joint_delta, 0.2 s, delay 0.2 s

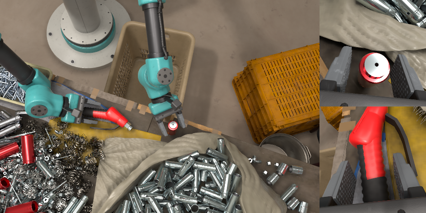R joints 11 64 90 -100 -36 -138, 779 -148 754, 38 74 -55, 81 -55 -19, 54. L joints -7 79 41 84 -15 82, 950 74 786, 87 -1 -49, -1 -100 0, 56. Camera 1161 -100 1828, -27 15 -95, 43 90 2

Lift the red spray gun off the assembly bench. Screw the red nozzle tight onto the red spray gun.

R500502499501501498500 L501503494507501492500
